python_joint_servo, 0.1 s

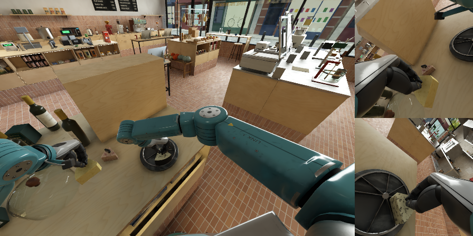R joints 79 -5 -100 65 65 -112 151, 457 -40 95, -4 -3 -100, 17 -99 2, 3, tips 17 37 124, 20 55 126, 5 55 125. L joints 27 43 -20 133 34 -99 41, 422 252 192, 0 0 -100, -100 0 0, 3, tips 15 -37 124, 21 -55 125, 4 -56 125. Torso joints 432. Base. Camera 114 -23 597, 73 -21 -65, -27 -96 0
right.servo_j([1.379, -0.094, -1.742, 1.142, 1.138, -1.952, 2.641])
right.gripper.move(0.003)
right.move_thumb(0.017, 0.037, 0.124)
right.move_index(0.020, 0.055, 0.126)
right.move_middle(0.005, 0.055, 0.125)
left.servo_j([0.473, 0.753, -0.357, 2.321, 0.588, -1.734, 0.723])
left.gripper.move(0.003)
left.move_thumb(0.015, -0.037, 0.124)
left.move_index(0.021, -0.055, 0.125)
left.move_middle(0.004, -0.056, 0.125)
torso.move(0.432)
base.move(0.000, 0.000, 0.000)

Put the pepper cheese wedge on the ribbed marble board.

right.servo_j([1.367, -0.099, -1.748, 1.127, 1.129, -1.940, 2.636])
right.gripper.move(0.000)
right.move_thumb(0.017, 0.041, 0.123)
right.move_index(0.020, 0.052, 0.125)
right.move_middle(0.005, 0.053, 0.124)
left.servo_j([0.476, 0.752, -0.358, 2.321, 0.588, -1.737, 0.724])
left.gripper.move(0.000)
left.move_thumb(0.017, -0.052, 0.119)
left.move_index(0.020, -0.045, 0.122)
left.move_middle(0.004, -0.052, 0.123)
